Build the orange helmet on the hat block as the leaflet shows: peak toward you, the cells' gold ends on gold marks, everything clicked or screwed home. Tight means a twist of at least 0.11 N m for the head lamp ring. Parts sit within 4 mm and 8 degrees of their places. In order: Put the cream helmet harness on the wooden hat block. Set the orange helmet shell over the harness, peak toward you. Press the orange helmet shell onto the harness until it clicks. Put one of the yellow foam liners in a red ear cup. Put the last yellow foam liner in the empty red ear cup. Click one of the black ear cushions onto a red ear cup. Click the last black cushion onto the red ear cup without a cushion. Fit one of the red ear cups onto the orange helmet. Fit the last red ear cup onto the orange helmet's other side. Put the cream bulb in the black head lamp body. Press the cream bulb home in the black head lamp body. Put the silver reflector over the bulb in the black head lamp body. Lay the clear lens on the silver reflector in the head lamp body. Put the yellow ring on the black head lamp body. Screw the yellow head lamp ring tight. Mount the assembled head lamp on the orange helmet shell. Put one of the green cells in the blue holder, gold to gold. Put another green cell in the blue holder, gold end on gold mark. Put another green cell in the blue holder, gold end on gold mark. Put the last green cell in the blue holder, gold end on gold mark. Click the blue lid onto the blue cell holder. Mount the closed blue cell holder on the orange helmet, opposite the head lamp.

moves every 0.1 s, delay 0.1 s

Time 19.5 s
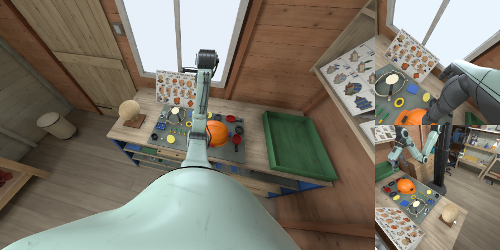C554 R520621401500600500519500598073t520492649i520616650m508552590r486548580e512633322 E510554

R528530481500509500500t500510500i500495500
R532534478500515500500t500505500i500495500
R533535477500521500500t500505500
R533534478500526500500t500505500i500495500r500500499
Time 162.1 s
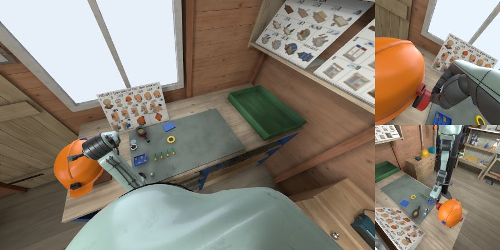C552 R400653328485599496469499595003t521539649i522569650m508553581r487550572e465663267 E464552

R489499496502501496500
R488499496
R490499496
R494500497
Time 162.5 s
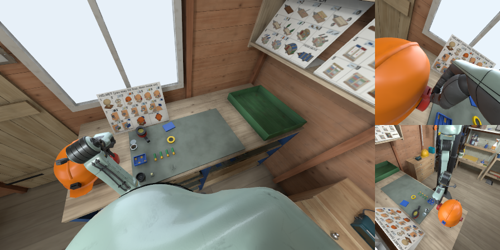C552 R395653327491600498470499595003t521539649i522569650m508553581r487550572e459662267 E464552

R498499499
R499499500
hold
hold
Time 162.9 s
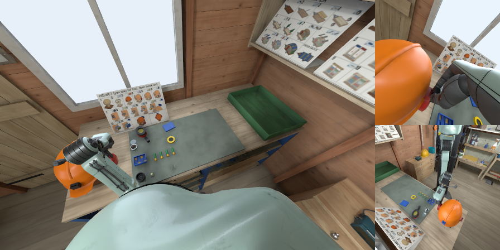C552 R394653326490600498470499595003t521539649i522569650m508553581r487550572e458661267 E464552

hold
hold
hold
R501499500
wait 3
R500500499500500499500
hold
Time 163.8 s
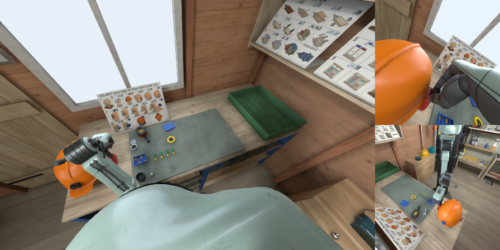C552 R394653326490600498470499595003t521539649i522569650m508553581r487550572e458661267 E464552

R500501500500500499500t501504499i501495499r500500499
R500501500t500501500i500498500r500500499
Rt500499500i500501500r500500501
Rr500500501
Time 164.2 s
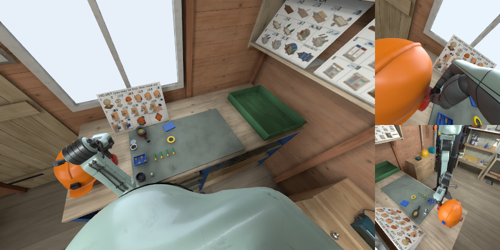C552 R394653326492600498470499595004t521538649i521569651m508553581r487550571e458661267 E464552

Rt500499500
Ri500501500
hold
hold
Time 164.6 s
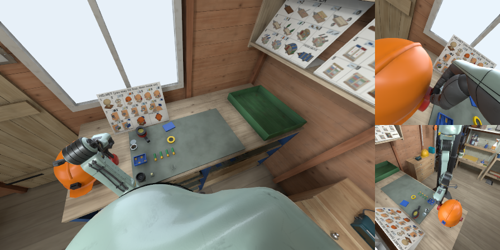C552 R394653326492600498470499595006t521537649i522571651m508553581r487550572e458661267 E464552

Ri500501499
R501500500t501500499
hold
R500500501
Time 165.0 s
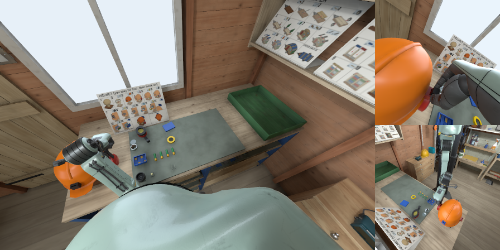C552 R394653326492600498470499595007t521537649i522571650m508553581r487550572e458661267 E464552

R499500501t498500500i499501500m500500509r500499508
R499499500t498504499i500497499m500500507r500499506
R499499498t499505499m500500502r500500501
R500500498m500500496
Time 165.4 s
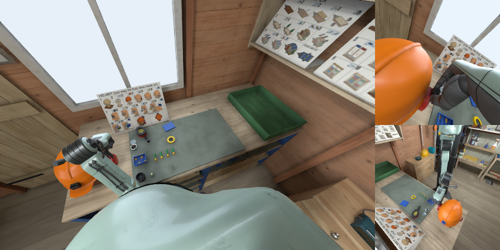C552 R394653326492600498470499595006t520538648i521571649m508553587r487549578e458661267 E464552

R502500498t500503500m500500498r500500498
R501500500t500501500i500499500m500500501r500500502
R500500502t500499500i500501500m500500503
Rt500498500r500500502
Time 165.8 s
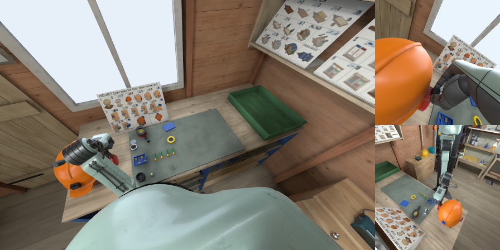C552 R394653326492600498470499595005t519538648i521572650m508553585r487549577e458661266 E464552

Ri500501500
Rt500498500i500502500
Rt500498500i499503500
Ri499504500m500500501r500500501
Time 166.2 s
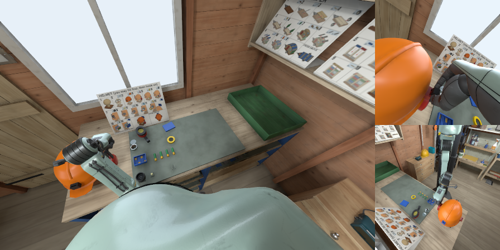C552 R394653326492600498470499595008t519536648i521573650m508553587r487549578e458661267 E464552

Ri499504500m500500502
Rt500499500r500499502
Ri499502500
Rm500500501
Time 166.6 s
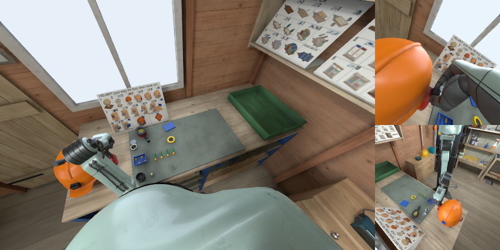C552 R394653326492600498470499595012t519534648i521577650m508553589r487548579e458661267 E464552

hold
Ri500501500
hold
hold
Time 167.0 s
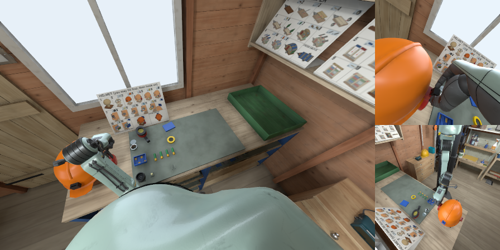C552 R394653326492600498470499595012t519534648i521578650m508553590r487548580e458661267 E464552

R499500499
hold
hold
Rt501501500
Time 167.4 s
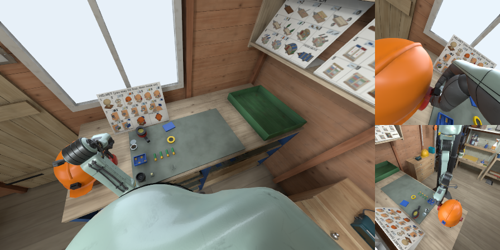C552 R394653326492600498470499595013t519534648i521578650m508553590r487548580e458661266 E464552

Rt500504500i500497500
hold
Rt500504500
Rt500503500i500497500
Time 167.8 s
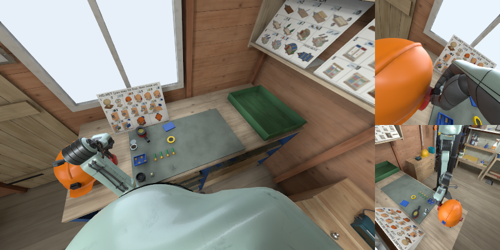C552 R394653326492600498470499595008t519537648i521576650m508553590r487548580e458661266 E464552

Rt500503500
Rt500499500i500497500
Rt500498500i500497500
Rt500502500i500499500
Rt500504499i500498499m500500497r500501497
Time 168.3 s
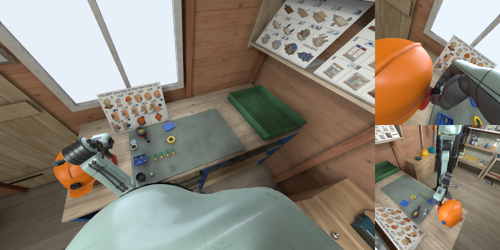C552 R394653326492600498470499595006t519538648i521573650m508553590r487548580e458661266 E464552

Rt500505499m500499496r500500496
Ri500497499
Rm500500496r500500497
hold
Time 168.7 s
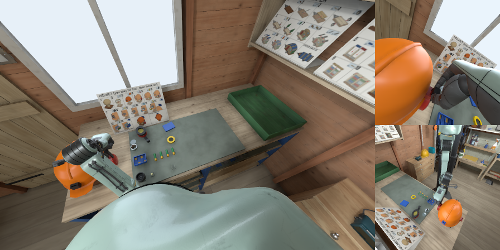C552 R394653326492600498470499595004t519540648i521573650m508552586r487548576e458661266 E464552

Rm500500497r500501498
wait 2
R500499500
R500498500
R500498500
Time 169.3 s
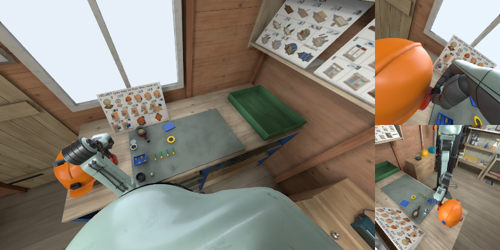C552 R394653326492600498470499595004t519540648i521573650m508552583r487549574e458661266 E464552

R500498500
hold
hold
hold
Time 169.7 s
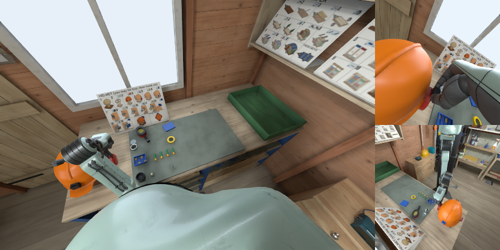C552 R394652326492600498470499595004t519540648i521573650m508552583r487549574e457661267 E464552

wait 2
R499500500
R499500500500501499500
R499501499500502498500
R499501499500502498500
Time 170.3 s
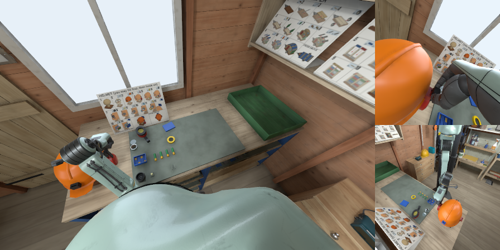C552 R394652326493600498471500596004t519540648i521573650m508552583r487549574e457661267 E464552

R499501500500501498500t501503499r500500499
R500501500500501499500m500501499
hold
Rr500501499
